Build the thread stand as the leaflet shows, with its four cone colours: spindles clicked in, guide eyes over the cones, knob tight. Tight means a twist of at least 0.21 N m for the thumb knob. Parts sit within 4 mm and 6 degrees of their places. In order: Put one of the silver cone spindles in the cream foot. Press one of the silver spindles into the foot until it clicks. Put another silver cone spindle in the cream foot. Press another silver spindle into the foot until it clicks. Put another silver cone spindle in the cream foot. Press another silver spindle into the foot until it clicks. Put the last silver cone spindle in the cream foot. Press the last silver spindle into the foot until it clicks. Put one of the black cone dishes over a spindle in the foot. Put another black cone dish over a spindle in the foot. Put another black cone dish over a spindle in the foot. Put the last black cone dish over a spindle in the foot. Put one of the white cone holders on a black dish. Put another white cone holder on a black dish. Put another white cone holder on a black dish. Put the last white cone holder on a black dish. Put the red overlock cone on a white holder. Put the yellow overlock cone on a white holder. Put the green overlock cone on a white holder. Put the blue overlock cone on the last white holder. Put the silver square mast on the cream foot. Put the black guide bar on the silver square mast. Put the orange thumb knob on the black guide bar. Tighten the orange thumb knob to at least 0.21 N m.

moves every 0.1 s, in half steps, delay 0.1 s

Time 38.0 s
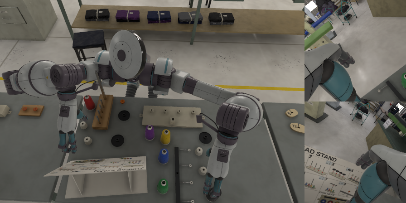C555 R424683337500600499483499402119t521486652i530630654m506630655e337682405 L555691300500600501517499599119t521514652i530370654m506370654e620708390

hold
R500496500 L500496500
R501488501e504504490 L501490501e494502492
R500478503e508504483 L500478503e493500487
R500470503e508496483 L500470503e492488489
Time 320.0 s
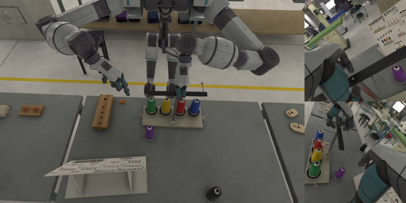C555 R456683399500600500585500447084t521488652i522629653m508554593e358663487 L534697398500600491499509600023t524472634i525412635m509446593e645676437

R511550526501476498500t500513501i500491502 L500482500
R514568538501466498500t500512500i500490501 L498472501
R512578543501462496500t500510500i500490500 L507464496500504500500
R507582544503460497500t500509500i500490500 L534454483502514499500
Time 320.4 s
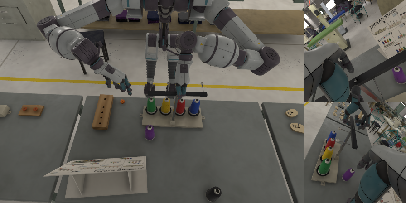C555 R458696406501600500595499467061t521504653i521616655m508554593e358667491 L534692398500600491500509600023t524472634i525412635m509446593e645674436

R504582543502460499500t500508499i500490500 L564452469503522497500
R502582542501460498500t501509493i500490498 L585462461504528499500e590454574
R497584543501460496500t502511486i501490492 L595478456504530499500e595460587
R493584542501460496500t502509484i502490487 L598484454504528499500e588464590
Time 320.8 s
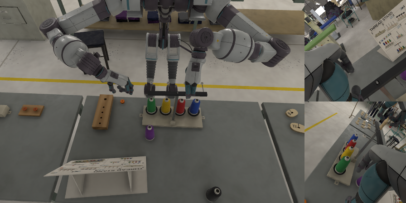C555 R459713415503600501600497496041t523517647i522602652m508554593e358672495 L550684391501600494519506598023t524472634i525412635m509446593e661665449

R490584541502460499500t502506487i503491483 L596486454504528501500
R488582540501460498500t501506492i502491488e505520506 L594486451504528501500
R487582542501460498500t500508496i501491494e505520506 L596488452504528501500
R487582542501460498500t500504499i501496499e507524504 L598492453502528501500
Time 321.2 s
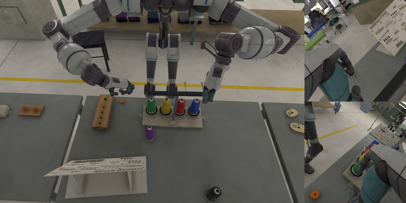C555 R456731424504600502597495525025t524526633i525589635m508554593e359677497 L569681381500600497538503592023t524472634i525412635m509446593e674659464

R489584543501460498500t500501500i501497500e510528501 L598498453502528501500
R488582540501460498500 L596502454504528499500
R486578540501462498500t500502500i500499500 L586506457504524501500
R488566532501468498500i500498499 L567506466502520501500
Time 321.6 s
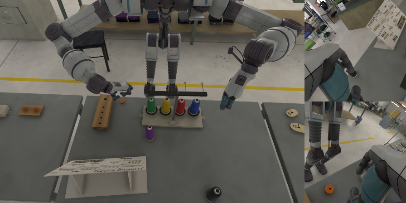C555 R454748432506600503585493552022t524528633i526586635m508554593e361683497 L589681372500600499556501583023t524472634i525412635m509446593e680656473

R492550525500476500500t499500500i500499500 L547506477500514500500
R496524513500488500500t500500499 L522504490
Rt500504499i500496499m500500498
Rt500502500i499500500m501500500
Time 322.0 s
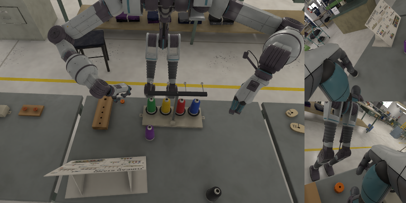C555 R453754436506600504579493561019t524530633i526585635m508554592e362685497 L595682369499600499561501579023t524472634i525412635m509446593e680656474

Rm500500501
R498510501m500500501
R493534508i500501500
R489554515
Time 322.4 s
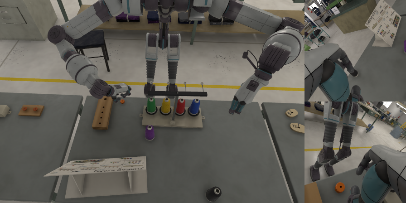C555 R452757436506600504579493561019t524531633i525585635m509554593e362686498 L595682369499600499561501579023t524472634i525412635m509446593e680656474

R486562519499500502500
R487558515
R493550508
R499540504500500500500
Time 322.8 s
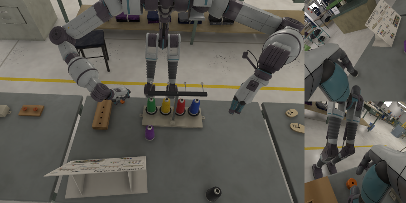C555 R450769439505600504579493561019t524531633i525586635m509554593e363689501 L595682369499600499561501579023t524472634i525412635m509446593e680656474

R500528500
R500518500e502502494
hold
hold
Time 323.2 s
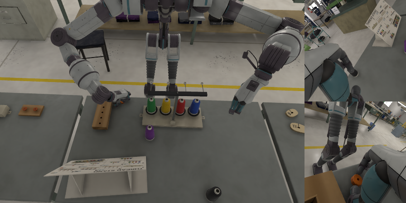C555 R450773439505600504579494561018t524531632i525586635m509554593e364690500 L595683369500600499561501579023t524472634i525412635m509446593e680657474

hold
Rt500502501i500498500
Rt500504501i500495501
hold
Ri501495500
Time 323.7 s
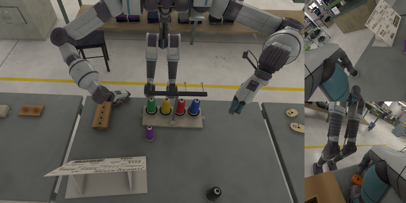C555 R450773439505600504579494561014t524534633i526582636m509554593e363690500 L595682369499600499561501579023t524472634i525412635m509446593e680657474

R502504501t500498500i500499499
Rt501501499i501497498m500500498
Rt501504499i501495498m500499496
Rt501506499i501494498
Rm500500496
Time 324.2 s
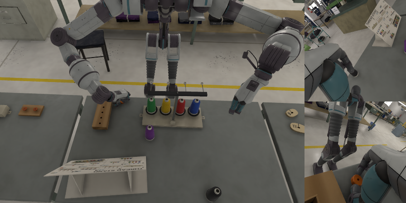C555 R450773439505600504579494561012t524534632i526580635m509553590e364690500 L595682369499600499561501579023t524472634i525412635m509446593e680657474

Rt501506499i501493498m500500496
Rm500500496
Rm500500496
Rm500500496
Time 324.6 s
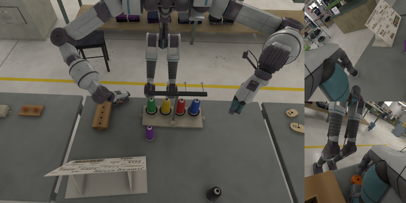C555 R450773439505600504579494561012t524535633i526580635m509554585e364690500 L595682369499600499561501579023t524472634i525412635m509446593e680657474

R501494502 L494500505499498502500t500499500
R502472501m500500497 L478502516500490506500t500497499i500503499m500500499
R506444500 L463504533498480512500t500499500i500501500m499500500
R514418496t500506498m500501498 L451504544497474516500
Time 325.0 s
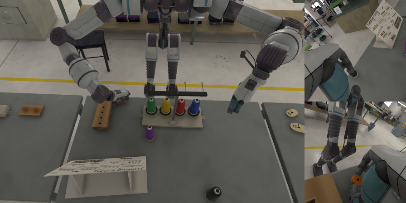C555 R450767439505600504579494561012t525535633i526580635m509554581e363688500 L590683372495600499555503584020t524470633i525414635m509446592e681657476

R520404496 L445504550497470518500m500500501
R528398492502502501500m500502498 L440506553496470520500e511494526
R535398490 L441508551498470520500e508496521
R541398489502504499500 L439508550500470521500e503504511
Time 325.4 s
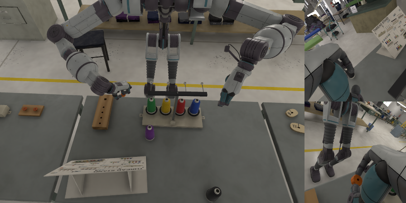C555 R456747438504600504580494560013t524535633i526580635m509556579e362684497 L578684382483598494534512593021t524471634i525413635m509446593e684656482

R543398488501504498500 L439508550502470521500e501510504
R545400489501506498500 L441508551502470521500
R546400487e511488457 L444506548502472520500
R548402487502504501500 L450506541503476518500
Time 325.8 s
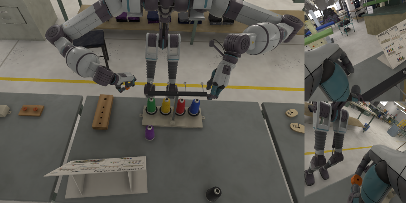C555 R465726436505600504582494557013t524535633i526580635m509556578e363681490 L565685393470595490511514598021t524471634i525413635m509446593e683659481

R550402486502506499500 L463506531502482513500
R554406481502506499500 L483504516
R557408478501506498500 L494500505501498502500
R562412475
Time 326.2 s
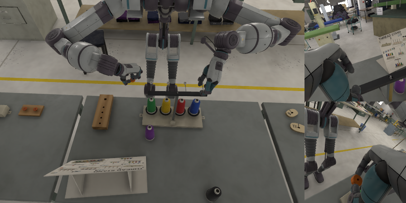C555 R476706432506600504584493553013t524535633i526580635m509556578e369680477 L560685397465593488502513599021t524471634i525413635m509446593e682661480

R568418470500504500500e546490418
R572424463500506500500e553488414
R576434456501506498500e562490414
R582446452501506498500e570494415
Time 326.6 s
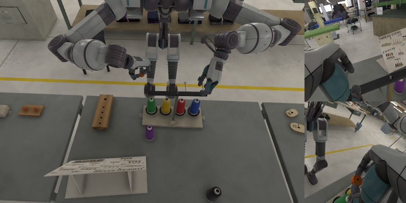C555 R490690425506600504586493550013t524535633i526580635m509556578e380678459 L560686397465593489502513599021t524471634i525413635m509446593e682661480

R585460447e576492416
R587472441500504500500
R588480437500506500500
R590484438
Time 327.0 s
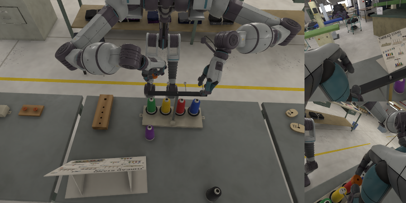C555 R508683412506600505588493547013t524535633i526580635m509556578e396676442 L560686397465593489502513599021t524471634i525413635m509446593e682661480

R590486440499504498500
R590492444
R584500452e573488453
R567506464496500499500
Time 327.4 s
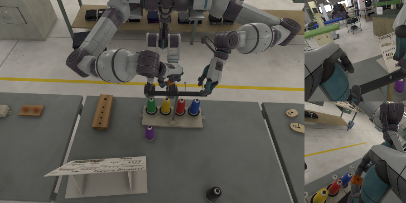C555 R527681401506600506588492546013t524535633i526580635m509556578e414675430 L560686397465593489502513599021t524471634i525413635m509446593e682661480

R547510477
R522506490
hold
hold
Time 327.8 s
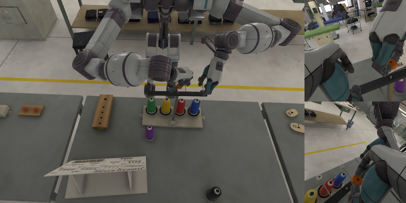C555 R533682397506600504588492546013t524535633i526580635m509556578e419674427 L560686397465593489502513599021t524471634i525413635m509446593e682661480

R498502499
R500512500 L500506500
R496536499498500501500 L499520502
R494550500497500503500 L499532504
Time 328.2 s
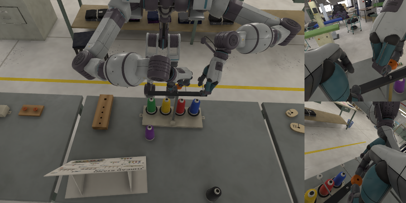C555 R533685397506600503588493546013t524535633i526580635m509556578e418676428 L560687397465593489502513599021t524471634i525413635m509446593e682662480

R496538501 L499538504
R498518499 L497536503
R500512500 L499532502
R499510502 L499528502
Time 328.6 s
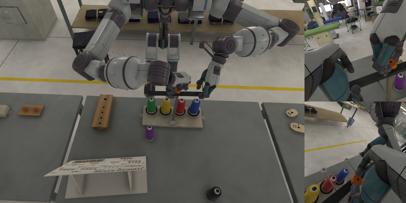C555 R532691397505600502589494546013t524535633i526580635m509556578e418679429 L560695398465593489503513599021t524471634i525413635m509446593e682664482

R499506502 L500526500
R500502500 L500522500
L500512500
hold
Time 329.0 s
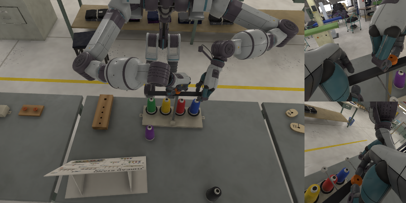C555 R532691397505600502589494546013t524535633i526580635m509556578e418679429 L560699398465593489502513599021t524471634i525413635m509446593e682666482

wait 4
R502498501
hold
hold
hold
R500502500
hold
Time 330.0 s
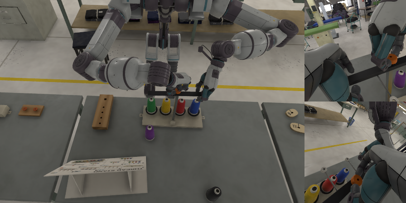C555 R532691397505600502589494546013t524535633i526580635m509556578e418679429 L560699398465593489502513599021t524471634i525413635m509446593e682666482

R498504501
R498504499
R500504500
R500504500
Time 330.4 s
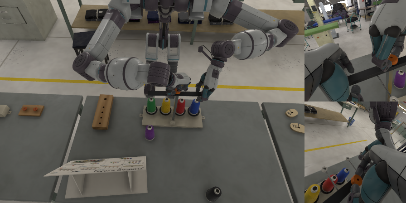C555 R532692397505600502589494546013t524535633i526580635m509556578e418679429 L560699398465593489502513599021t524471634i525413635m509446593e682666482

R500504500
R500504500
R500500500
hold
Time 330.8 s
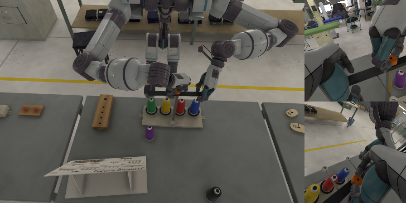C555 R532692398505600502589494546013t524535633i526580635m509556578e418680429 L560699398465593489502513599021t524471634i525413635m509446593e682666482

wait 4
Ri501494498m500500501
Rt500501499i500501499m500500502
Rt500497500i500505500m500500503
Rt497498500i504504500m500500503
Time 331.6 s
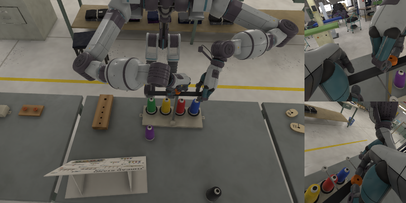C555 R532692397505600502589494546013t524535633i526581635m509556580e418680429 L560699398465593489502513599021t524471634i525413635m509446593e682666482

Rt490499500i509500500m500500503
Rt485502500i513496500m500500503
Rt486505500i513494500
Rt493506500i507494500m500500502
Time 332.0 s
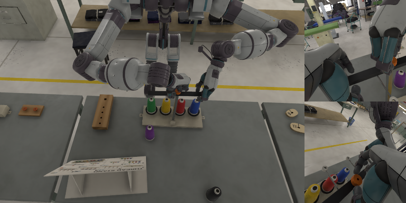C555 R532692397505600502588494546014t512534633i538581635m509556584e418680429 L560699398465593489502513599021t524471634i525413635m509446593e682666482

Rt500507500i500493499
Rt505509499i495491498
Rt506508498i495492497m500500501
Rt506505499i496495498
